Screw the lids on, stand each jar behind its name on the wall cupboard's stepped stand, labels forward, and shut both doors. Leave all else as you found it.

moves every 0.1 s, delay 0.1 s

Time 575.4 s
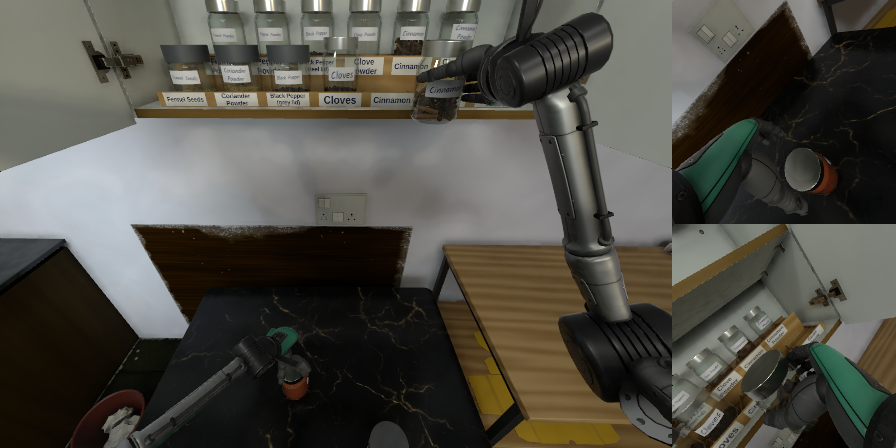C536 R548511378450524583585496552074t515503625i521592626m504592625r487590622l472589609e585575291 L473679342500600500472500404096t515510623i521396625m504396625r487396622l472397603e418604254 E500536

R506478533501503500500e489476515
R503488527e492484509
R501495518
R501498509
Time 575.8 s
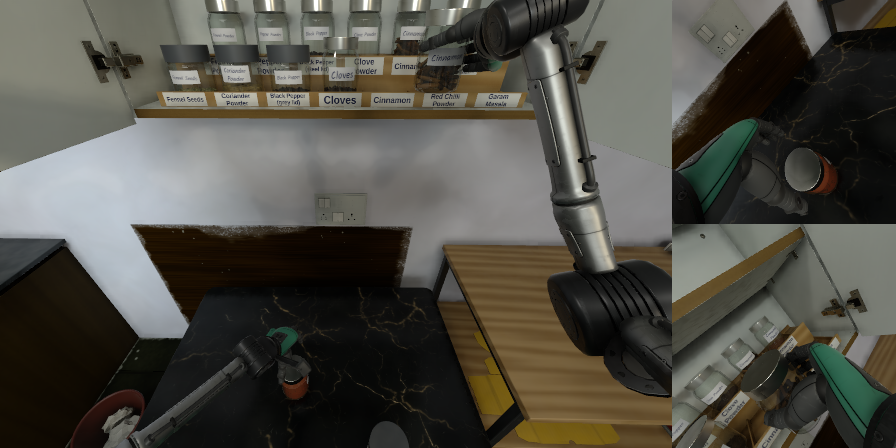C536 R550504390453524585587496549074t515503625i521592626m504592625r487590622l472589609e581564298 L473680342500600500472500404096t515510623i521396625m504396625r487396622l472397603e418604254 E500536

hold
hold
hold
hold
hold
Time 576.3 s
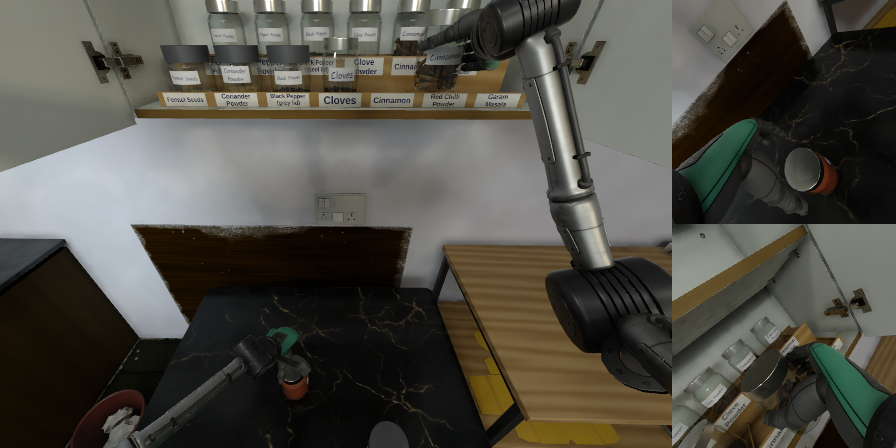C536 R550504392453523585587496549074t515503625i521592626m504592625r487590622l472589609e580563299 L473680342500600500472500404096t515510623i521396625m504396625r487396622l472397603e418604254 E500536

hold
hold
hold
hold
hold
hold
hold
hold
hold
hold
hold
hold
hold
hold
Rt502546491m501486499
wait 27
Rt504546491
R499499500
R496499503499500501500 L501504499
R492498506498501501500 L501509499
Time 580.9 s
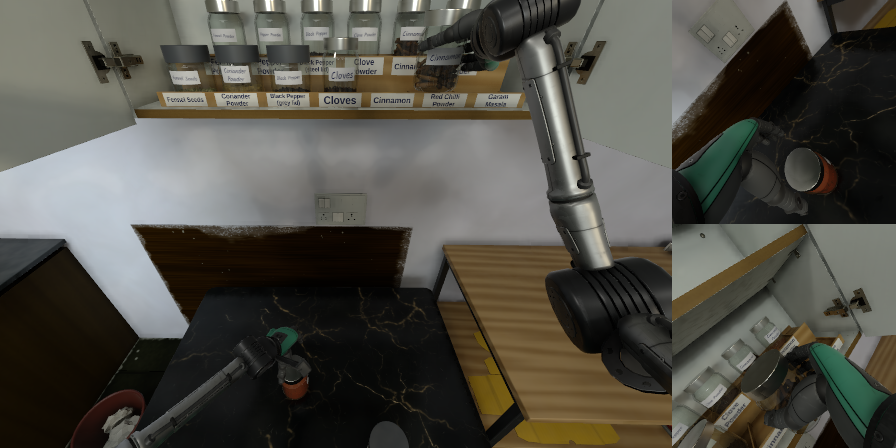C536 R550504392453523585587496549074t515503625i521591626m504592625r487590622l472589609e580563299 L473680342500600500472500404096t515510623i521396625m504396625r487396622l472397603e418604254 E500536

R485498514497502501500 L501518499
R479498522497502501500 L501525500
R477499529497501500500 L501527500
R478499533e483477509 L501524500501500501500
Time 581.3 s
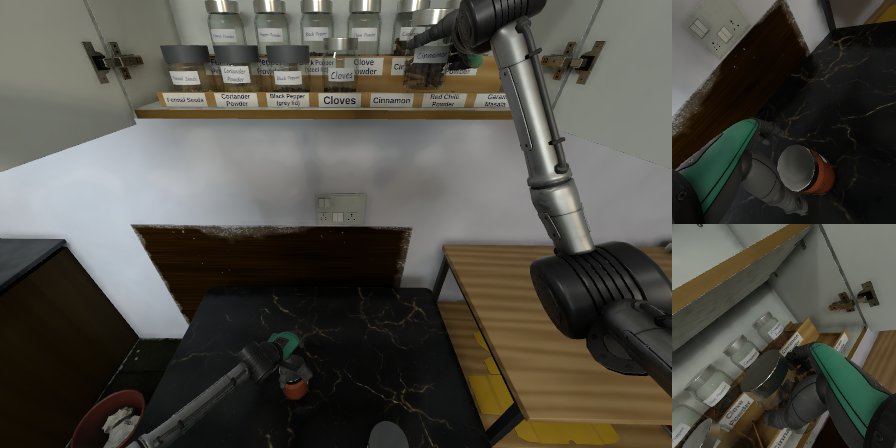C536 R545503398455526585588499547074t515503625i521592626m504592625r487590622l472589609e574559302 L473686342500600500472500404096t515510623i521396625m504396625r487396622l471397603e421605255 E500536

R480499534e489474507 L500517500
R482499533e493470506 L500510499
R486502527e492477504 L500504500
R490506521e490488502
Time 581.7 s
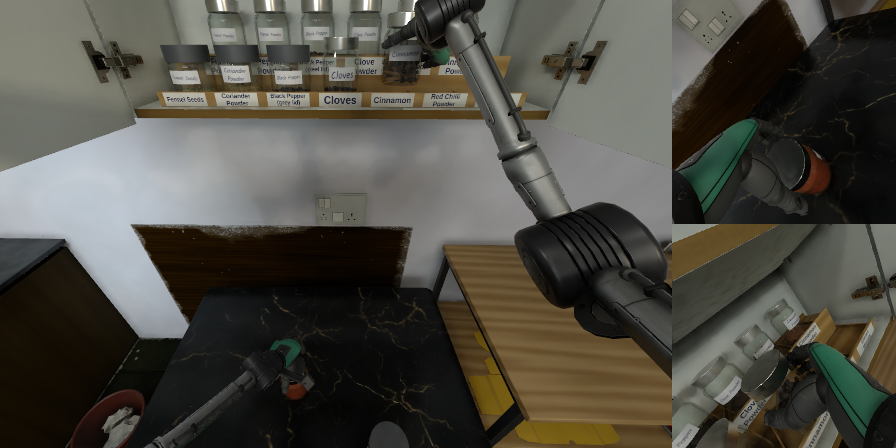C536 R536504412455528585588499547074t515503625i521592626m504592625r487590622l472589609e569548305 L473694342499600500472500404096t515510623i521396625m504396625r487396622l472397603e425606255 E500536

R494510512e494498501 L500499500
R497514505e501506499
R500514501
R501509499
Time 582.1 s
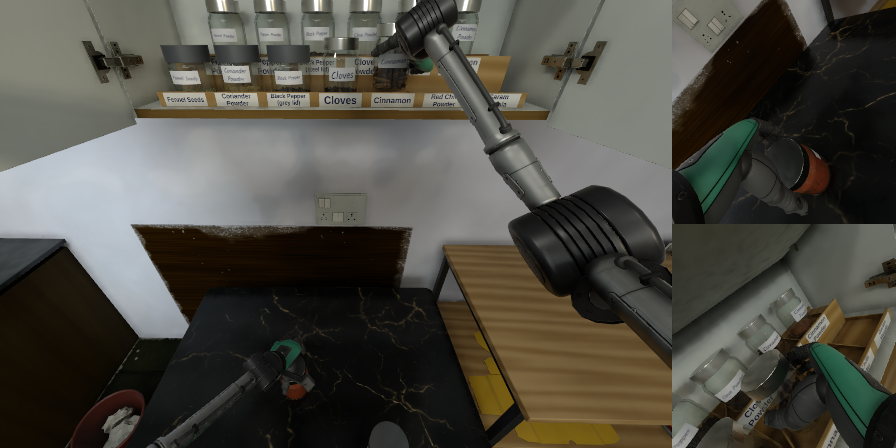C536 R533508418455528585588499547074t515503625i521592626m504592625r487590622l472589609e567546306 L474695342500600500472500404096t515510623i521396625m504396625r487396622l472397603e426606256 E500536

R500504498500500501500
hold
hold
hold
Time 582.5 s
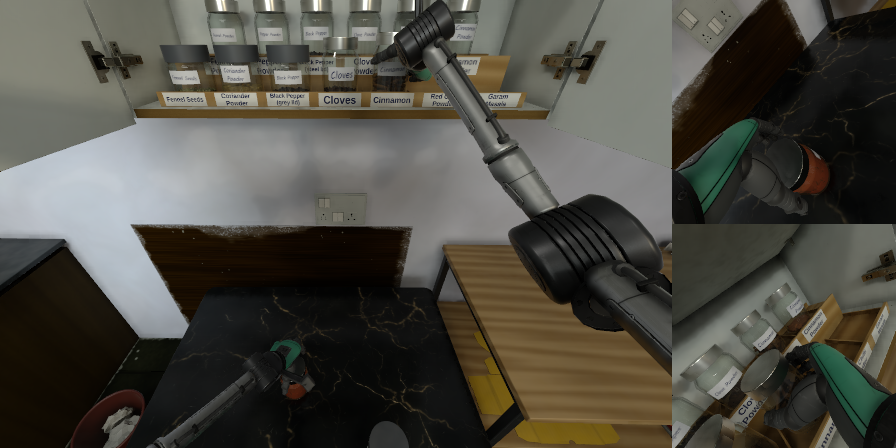C536 R533511418455527585588500547074t515503625i521592626m504592625r487590622l472589609e567548305 L473695342499600500472500404096t515510623i521396625m504396625r487396622l472397603e426606256 E500536

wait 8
Rt502545491m500487499
hold
hold
hold
hold
hold
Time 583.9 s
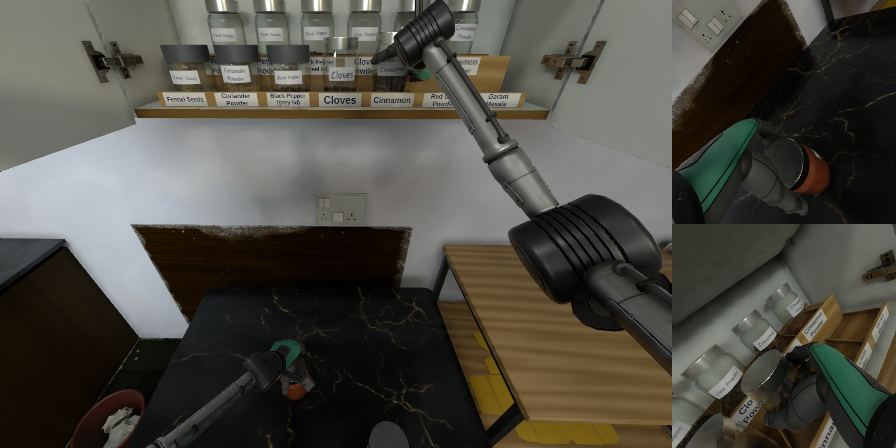C536 R533511418455527585588500547074t515503625i521591626m504592625r487590622l472589609e567548305 L473695342499600500472500404096t515510623i521396625m504396625r487396622l472397603e426606256 E500536

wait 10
Lt500496501i500503501m500502500r500501500l501501501
R500500499 Lt500489501i500510501m500508500r500506500l501505503
R500502499 Lt500485501i500514501m500513500r500511500l501508504
R500504499 Lt500488500i500511500m500512500r500511500l500505503
R500505499501500499500 Lt500489500i500510500m500512500r500511500l500507503
